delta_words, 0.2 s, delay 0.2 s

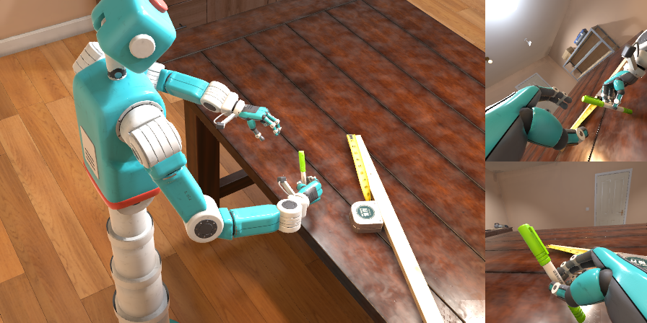R 185 1135 1093, -13 45 88, 94 -22 25, 8, tips 10 17 82, 13 37 82, 3 35 83, -8 33 81, -18 31 73. L 90 1050 1165, 54 77 -33, -77 61 18, 34, tips 10 -9 82, 15 -53 83, 4 -53 83, -6 -26 44, -14 -26 39. Camera 1199, 2 70 71, 100 -2 0

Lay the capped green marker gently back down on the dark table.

R right 11 down 2 near 9 tipnear 17 cw 1 tipright 4 close 8t499509498i500497499m499496499r500499500 L left 41 down 5 away 26 tipnear 4 ccw 1 tipright 7t500500500i500499500r500500500l500500500
